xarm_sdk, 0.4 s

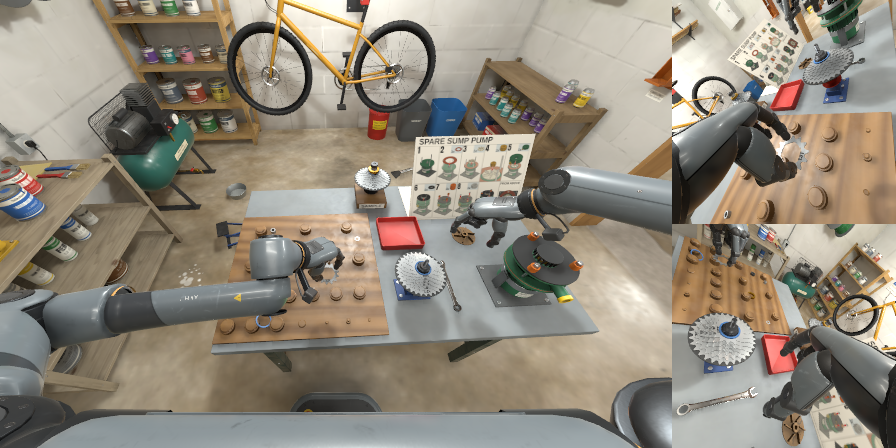R 504 -357 208, 0 -1 -100, 61 80 -1, 50, tips 16 1 124, 28 91 125, 6 44 75, -13 40 66. L 427 23 155, 5 -4 -100, -73 68 -6, 20, tips 15 -23 123, 26 -74 125, 6 -45 64, -14 -43 57. Base. Head 0 50. Camera 127 0 706, 64 0 -77, 0 -100 0
right.set_servo_cartesian([503.6, -357.2, 207.9, -179.5, 0.2, 142.7])
right.set_gripper_position(442)
right.move_thumb(16.4, 1.2, 123.9)
right.move_index(27.6, 91.2, 125.1)
right.move_middle(5.6, 44.0, 74.7)
right.move_ring(-13.1, 40.3, 66.4)
left.set_servo_cartesian([427.5, 23.4, 154.6, -176.5, 0.3, -133.1])
left.set_gripper_position(173)
left.move_thumb(15.1, -23.0, 123.4)
left.move_index(26.0, -73.6, 124.6)
left.move_middle(5.6, -44.5, 63.9)
left.move_ring(-13.5, -42.6, 56.6)
base.move(0.0, 0.0, 0.0)
head.move(-0.1, 50.4)

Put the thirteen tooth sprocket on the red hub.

right.set_servo_cartesian([503.7, -357.4, 207.6, -179.5, 0.1, 142.7])
right.set_gripper_position(440)
right.move_thumb(16.6, 1.9, 123.9)
right.move_index(27.5, 91.4, 125.1)
right.move_middle(5.6, 44.0, 74.8)
right.move_ring(-13.2, 40.3, 66.5)
left.set_servo_cartesian([433.2, -41.2, 179.7, -175.0, 0.7, -133.0])
left.set_gripper_position(40)
left.move_thumb(17.8, -35.9, 120.7)
left.move_index(24.9, -63.2, 122.3)
left.move_middle(5.6, -44.6, 63.9)
left.move_ring(-13.4, -42.2, 56.9)
base.move(0.0, 0.1, 0.0)
head.move(-0.2, 50.4)
